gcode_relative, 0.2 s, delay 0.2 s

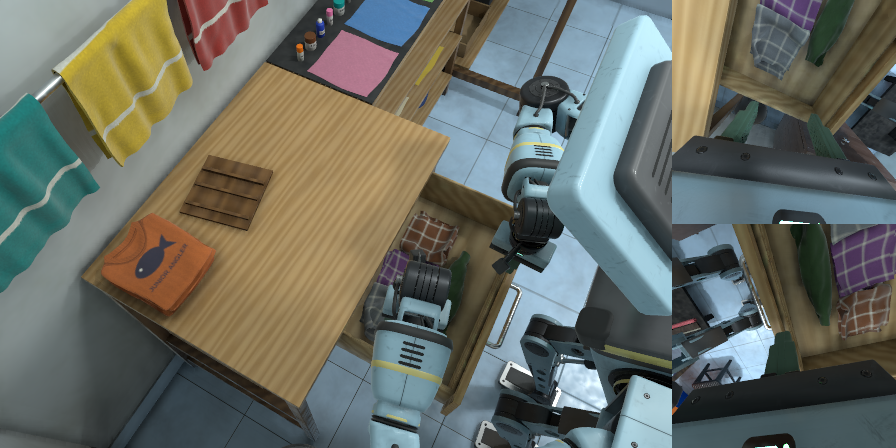R 294 -60 815, -3 0 -100, 100 -6 -3, 0. L 425 176 865, 1 -1 -100, -98 -22 0, 70. Base. Camera 393 494 1811, 25 -41 -88, -87 -49 -2

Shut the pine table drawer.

T1 G91 G1 X-17.3 Y10.4 Z-14.9 A0.0 B0.0 C0.0 S0.2
T2 G91 G1 X7.1 Y22.0 Z7.0 A-0.3 B0.1 C3.6 S79.8
